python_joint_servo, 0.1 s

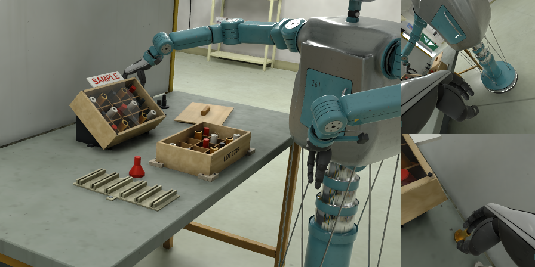R joints 61 82 -65 72 65 -48 41, 479 -668 105, 0 1 -100, 77 -64 -1, 30, tips 15 25 124, 24 69 125, 6 69 125. L joints 98 56 -106 84 127 -81 -101, 439 303 111, 0 5 -100, 53 85 4, 24, tips 15 -27 124, 24 -66 125, 6 -66 125. Torso joints 309. Base. Camera 1419 1230 628, -53 -79 -30, -84 53 8
right.servo_j([1.066, 1.429, -1.135, 1.262, 1.142, -0.834, 0.710])
right.gripper.move(0.030)
right.move_thumb(0.015, 0.025, 0.124)
right.move_index(0.024, 0.069, 0.125)
right.move_middle(0.006, 0.069, 0.125)
left.servo_j([1.709, 0.978, -1.852, 1.473, 2.216, -1.408, -1.766])
left.gripper.move(0.024)
left.move_thumb(0.015, -0.027, 0.124)
left.move_index(0.024, -0.066, 0.125)
left.move_middle(0.006, -0.066, 0.125)
torso.move(0.309)
base.move(0.000, 0.000, 0.000)

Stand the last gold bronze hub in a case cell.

right.servo_j([1.180, 1.325, -1.242, 1.014, 1.192, -0.791, 0.618])
right.move_thumb(0.015, 0.024, 0.124)
left.servo_j([1.711, 0.980, -1.852, 1.477, 2.216, -1.409, -1.764])
left.move_thumb(0.015, -0.028, 0.124)
left.move_index(0.024, -0.065, 0.125)
left.move_middle(0.006, -0.067, 0.125)
torso.move(0.308)
